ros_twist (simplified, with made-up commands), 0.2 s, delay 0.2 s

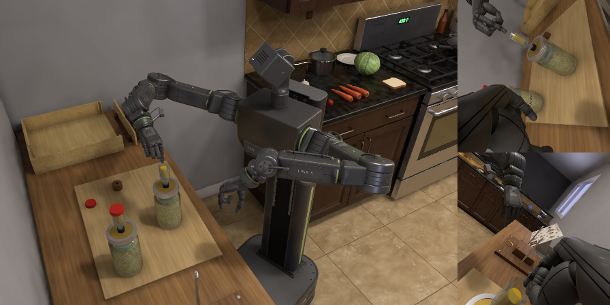R 489 -160 1195, 5 33 -94, 38 86 33, 0, tips 18 37 68, 14 40 105, 5 37 62, -8 34 56, -19 32 51. L 471 119 1143, 31 11 -95, -33 94 0, 24, tips 13 -14 104, 13 -65 106, 6 -36 62, -8 -34 55, -18 -33 50. Camera 1142 681 2004, -61 -52 -60, -65 76 1

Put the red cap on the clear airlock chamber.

right_twist: {linear: {x: 0.000, y: 0.001, z: -0.041}, angular: {x: 0.00, y: 0.00, z: 0.00}}
right_gripper: {position: 0.000}
right_thumb: {thumb_x: 0.000, thumb_y: 0.000, thumb_z: 0.000}
right_index: {index_x: 0.000, index_y: 0.000, index_z: 0.000}
right_middle: {middle_x: 0.000, middle_y: 0.000, middle_z: 0.000}
right_ring: {ring_x: 0.000, ring_y: 0.000, ring_z: 0.000}
right_little: {little_x: 0.000, little_y: 0.000, little_z: 0.000}
left_twist: {linear: {x: 0.000, y: 0.000, z: 0.000}, angular: {x: 0.00, y: 0.00, z: 0.00}}
left_gripper: {position: 0.024}
left_thumb: {thumb_x: 0.000, thumb_y: 0.000, thumb_z: 0.000}
left_index: {index_x: 0.000, index_y: 0.000, index_z: 0.000}
left_middle: {middle_x: 0.000, middle_y: 0.000, middle_z: 0.000}
left_ring: {ring_x: 0.000, ring_y: 0.000, ring_z: 0.000}
left_little: {little_x: 0.000, little_y: 0.000, little_z: 0.000}
